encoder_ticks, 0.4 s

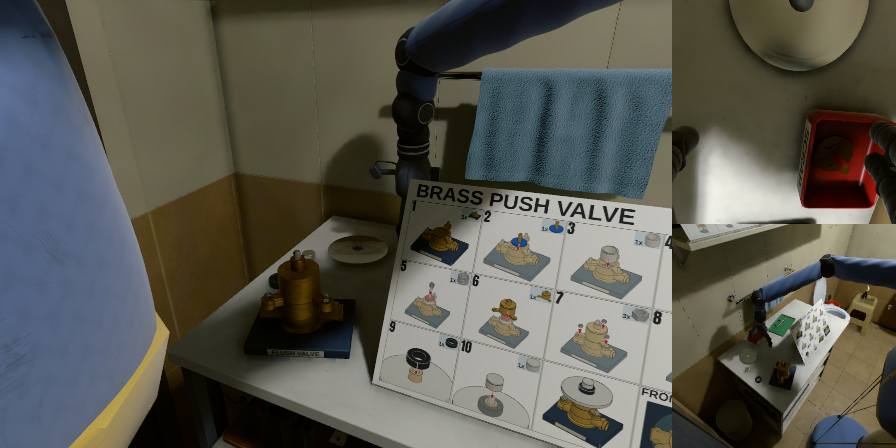R joints 79 23 -102 75 -69 -11 141, 881 -111 869, 10 -1 -99, 99 2 10, 148, tips 0 -86 176, 15 84 178, -15 85 178. Torso joints 872. Camera 69 -281 1276, 84 36 -42, 37 -93 -4
2943,2311,891,2907,1266,1917,3653,148,0,-86,176,15,84,178,-15,85,178,872

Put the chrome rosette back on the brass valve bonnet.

2937,2263,900,2870,1249,1927,3663,148,0,-86,176,15,84,178,-15,85,179,873
